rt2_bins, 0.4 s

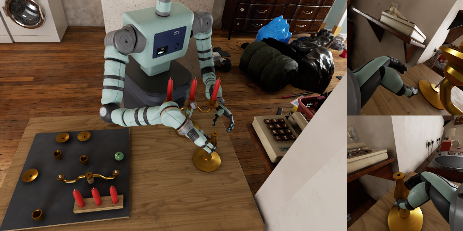R 582 -147 119, 22 72 -66, 96 -29 0, 32, tips 12 17 104, 17 61 105, 3 60 105. L 515 -3 66, 45 -84 -30, -88 -47 0, 52, tips 13 -7 105, 18 -72 105, 4 -72 105. Base. Camera 884 -623 790, -53 47 -71, 61 79 7

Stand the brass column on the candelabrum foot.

0 127 129 90 127 128 128 203 128 128 128 128 128 128 128 128 128 128 128 128 128 128 128 91 128 128 128 128 128 128 128 128 128 128 128 128
